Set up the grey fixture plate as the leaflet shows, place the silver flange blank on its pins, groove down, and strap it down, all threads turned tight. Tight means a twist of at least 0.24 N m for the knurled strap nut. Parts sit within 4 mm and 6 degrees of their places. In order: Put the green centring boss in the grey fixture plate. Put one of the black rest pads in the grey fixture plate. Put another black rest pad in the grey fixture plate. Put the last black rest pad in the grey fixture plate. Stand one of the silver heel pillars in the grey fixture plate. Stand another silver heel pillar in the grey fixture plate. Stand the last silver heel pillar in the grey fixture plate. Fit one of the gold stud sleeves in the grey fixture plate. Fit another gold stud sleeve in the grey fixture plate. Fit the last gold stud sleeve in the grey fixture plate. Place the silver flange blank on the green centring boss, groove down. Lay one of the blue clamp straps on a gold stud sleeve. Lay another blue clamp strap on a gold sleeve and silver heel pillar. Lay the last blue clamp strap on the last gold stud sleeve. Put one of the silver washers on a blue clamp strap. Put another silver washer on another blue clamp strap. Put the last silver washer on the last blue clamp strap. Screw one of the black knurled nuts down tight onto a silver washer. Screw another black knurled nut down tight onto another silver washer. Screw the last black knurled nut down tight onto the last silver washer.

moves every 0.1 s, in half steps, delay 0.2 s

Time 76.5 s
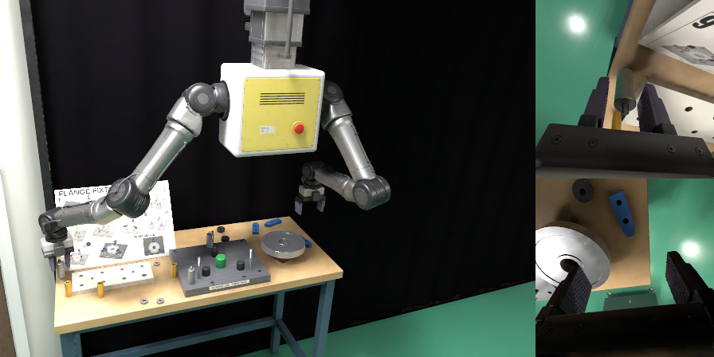C522 R560701667500600500592500539094e601647597 L333729583500600500584500554038e403648559

hold
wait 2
L500498500
L500496500
L498492499
L500474500
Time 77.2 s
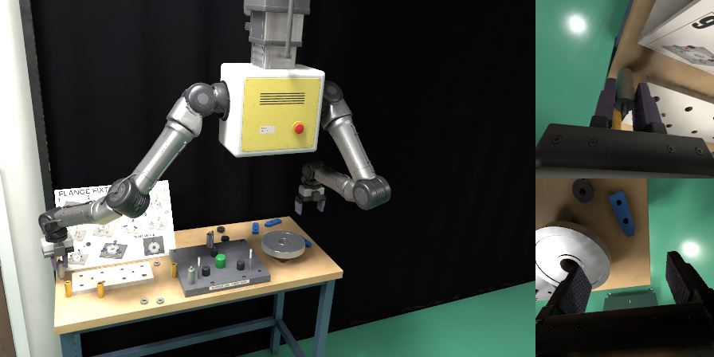C522 R560701667500600500592500539094e601647597 L333729583500600500584500554023e403648559

L504454500
L519428501500498500500
L538410506501496498500
L563410513501494498500e552488443
L584418521501494498500
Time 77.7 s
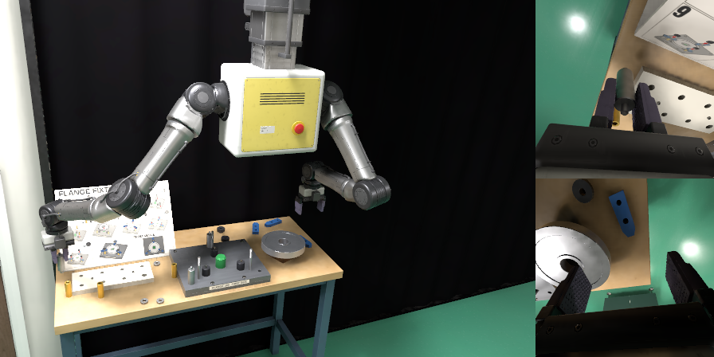C522 R560701667500600500592500539094e601647597 L335719583499600500584501555023e406645552

L598436529500492500500
L603448537500490500500
L607458545501490498500
L607466551501490498500
L607472556501490498500
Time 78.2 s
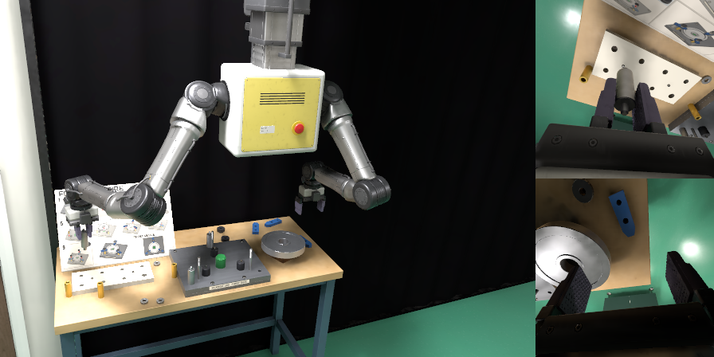C522 R560701667500600500592500539094e601647597 L357699589499600500580501560023e422644540

L608478560501490498500e557528513
L606482564501492498500
L607486567501492498500
L606488564500490500500
L608490565500490500500
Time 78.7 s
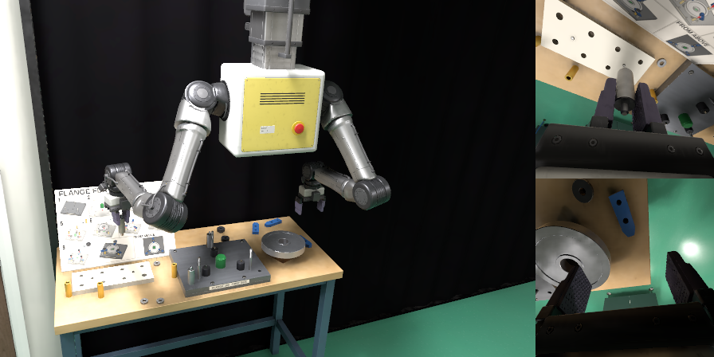C522 R560701667500600500592500539094e601647597 L386692604500600500574500567023e437649541

L609492563501490498500
L608492560501490498500
L610494555501490498500
L613496552500490500500
L616498544500490500500
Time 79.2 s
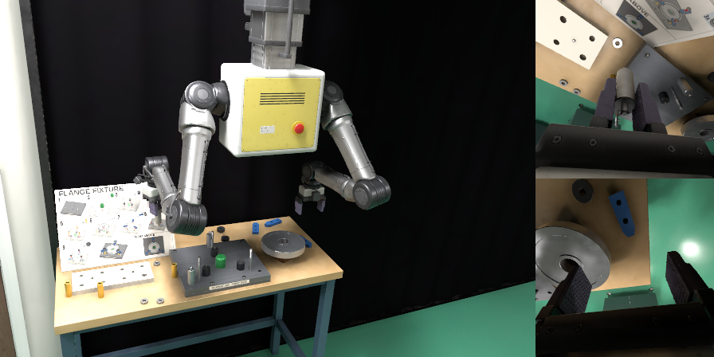C522 R560701667500600500592500539094e601647597 L415689621500600500568500574023e451657549

L617498536501490498500
L619498524501490498500
L619500513501490498500
L618500498501490498500
L619500485500492500500
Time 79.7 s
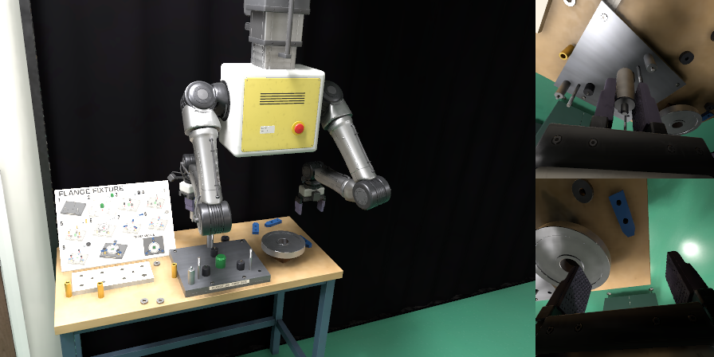C522 R560701667500600500592500539094e601647597 L446689632500600500560500580023e472658556

L616498471500492500500
L614498460501490498500e541438443
L608498447501490498500e513438432
L603502437500492500500e503434430
L598512428500494500500e470450433
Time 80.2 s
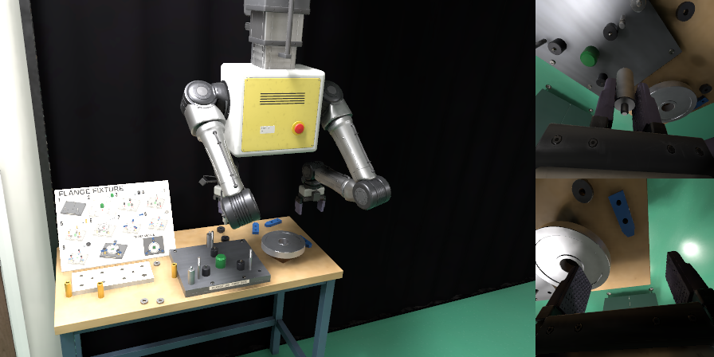C522 R560701667500600500592500539094e601647597 L478689627500600500553500585023e491645546

L593524424501494498500e427484444
L577548427499494497500e403516467
L561572436498496499500e428518486
L541590454500496500500e464514499
L524594471
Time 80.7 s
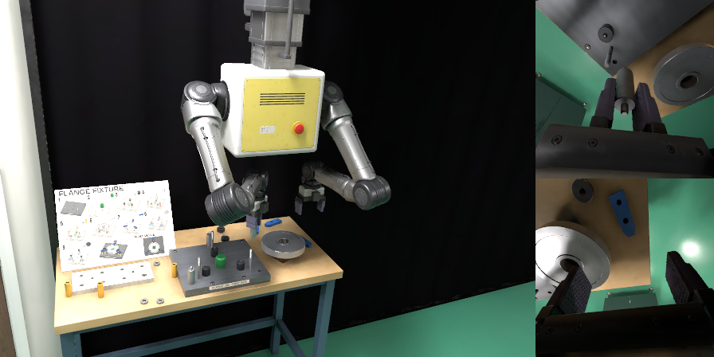C522 R559701667500600500592500539094e601647597 L503694608500600500547500588023e479636531

L508576486
L500552496
L498526499
hold
hold
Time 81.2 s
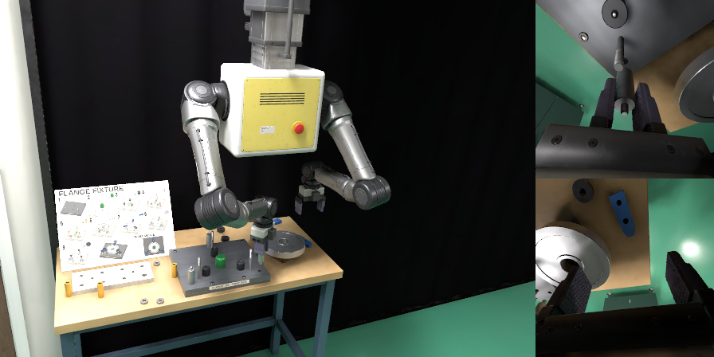C522 R560701667500600500592500539094e601647597 L510715601500600500546500589023e474640533

hold
L499510502498500499500
L499520502
L499522502
L500518500
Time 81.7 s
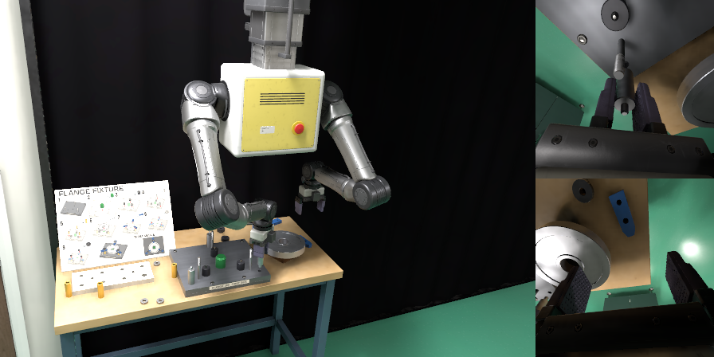C522 R560701667500600500592500539094e601647597 L509717601500600500546500589023e474641534

L500514500
L500514500
L500518500
L500518500
L500510500
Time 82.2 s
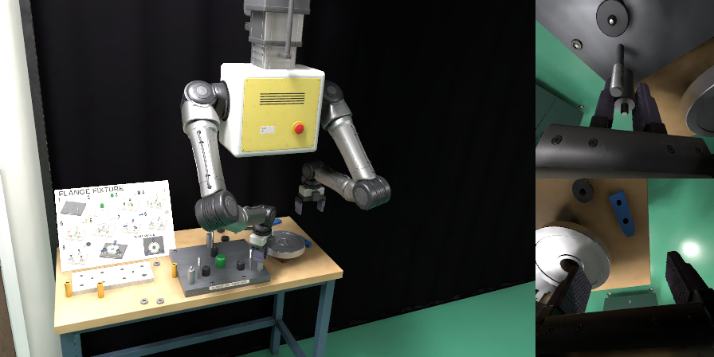C522 R560701667500600500592500539094e601647597 L509723601500600500545500589023e474643536

hold
hold
L500500500500500500510
hold
hold
hold
